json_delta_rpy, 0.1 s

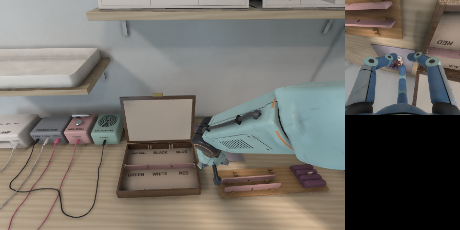R 418 -2 881, 33 -28 -90, 59 81 -3, 27, tips 0 -22 147, 18 11 146, -19 10 147. Base. Head -8 39. Camera 68 198 1407, 76 -11 -64, -14 -99 0

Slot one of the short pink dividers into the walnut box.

{"arm": {"position": {"x": -11.8, "y": -20.0, "z": -0.3}, "rotation": {"roll": 0.9, "pitch": 3.2, "yaw": -0.2}}}
